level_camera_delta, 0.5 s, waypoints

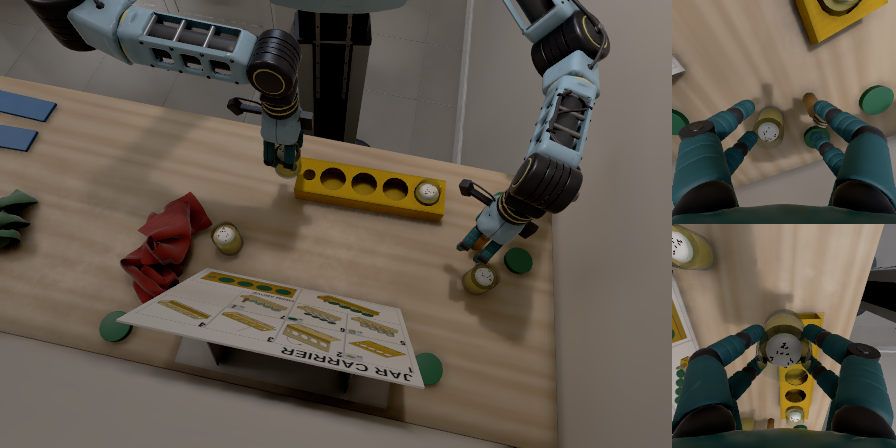R -72 619 411, -1 100 0, 17 0 99, 37, tips 19 -26 130, 19 27 131, -19 27 131, -19 -27 131. L 304 659 254, -1 100 2, 62 -1 79, 57, tips 19 37 131, 19 -36 131, -19 -37 131, -19 37 131. Base. Camera 1648, 4 92 39, 100 -4 0

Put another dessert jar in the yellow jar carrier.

R594536514500500499485t500519493i500469487m500470488r500529489 L529512446498523500499t500500500i500500500m500500500r500500500 B500500500
